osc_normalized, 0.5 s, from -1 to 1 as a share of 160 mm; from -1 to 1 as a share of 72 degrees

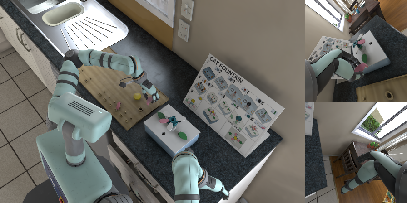R 365 -362 284, 0 0 -100, 64 -77 0, 81, tips 13 -10 103, 18 89 104, 3 90 105. L 479 148 160, 4 2 -100, -43 90 0, 18, tips 13 -24 104, 20 -53 105, 5 -55 105. Base. Camera 5 -535 1269, 35 48 -80, 81 -58 0

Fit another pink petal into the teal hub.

[0.000, -0.005, -0.002, 0.000, 0.000, 0.000, -1.00, 0.000, 0.000, 0.000, 0.000, 0.000, 0.000, 0.000, 0.000, 0.000, 0.288, -0.593, 0.138, 0.014, -0.011, 0.120, 0.92, 0.000, 0.000, 0.000, 0.000, 0.000, 0.000, 0.000, 0.000, 0.000, 0.000, 0.000, 0.000]
